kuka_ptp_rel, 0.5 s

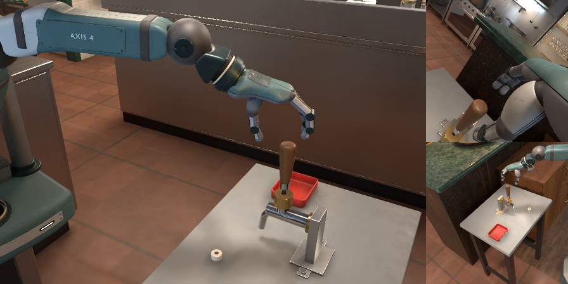R joints -32 19 75 34 8, 614 371 1121, 18 21 -96, 88 41 25, 70, tips 15 4 124, 24 89 125, 6 90 125. Torso joints 487. Camera 969 -236 1490, -57 66 -49, 76 65 -1

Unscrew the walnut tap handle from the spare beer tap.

PTP_REL {A1 0.06, A2 6.06, A3 -7.09, A4 9.01, A5 15.53}
GRIP(70.4)
